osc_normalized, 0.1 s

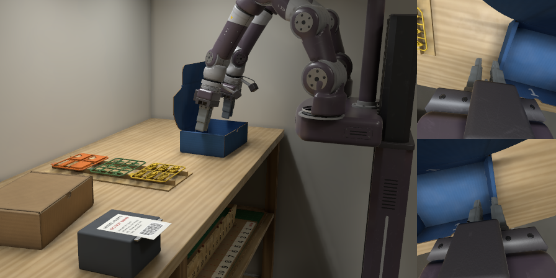R 431 -124 106, 17 -15 -97, -8 -99 14, 21. L 446 123 104, 18 13 -97, -3 -99 -14, 20. Base. Camera -67 1620 447, 30 -92 -23, -95 -32 2

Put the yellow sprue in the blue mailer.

[0.010, 0.148, -0.002, 0.026, 0.016, 0.003, 0.62, 0.006, 0.113, 0.001, -0.025, 0.024, -0.001, 0.64, 0.000, 0.000, 0.000]
